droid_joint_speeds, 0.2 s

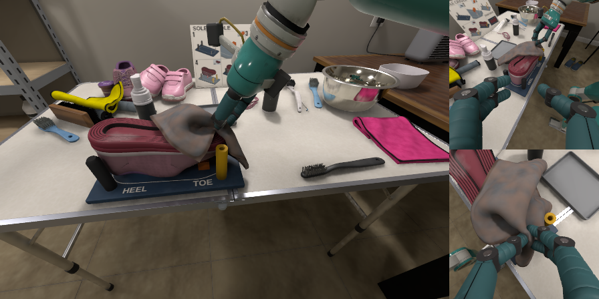R joints 61 43 -50 115 -126 75 -73, 460 -30 123, 26 39 -88, 83 -55 0, 0, tips 0 -1 145, 12 11 150, -12 17 143. L joints -5 62 33 125 -68 71 -136, 360 309 274, 37 -73 -57, -89 -45 -1, 40, tips 0 29 146, 12 -28 147, -12 -28 146. Torso joints 447. Base. Head -6 41. Camera 189 -9 296, 75 -8 -66, -10 -99 0

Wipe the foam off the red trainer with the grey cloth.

[-0.26, 0.48, 0.15, 0.15, 0.23, -0.23, -0.29, 1.00, 0.000, 0.000, 0.000, 0.000, 0.000, 0.000, 0.000, 0.000, 0.000, 0.00, 0.00, 0.00, 0.00, 0.00, 0.00, 0.00, 0.68, 0.000, 0.000, 0.000, 0.000, 0.000, 0.000, 0.000, 0.000, 0.000, 0.000, 0.000, 0.000, 0.00, 0.00, 0.00]
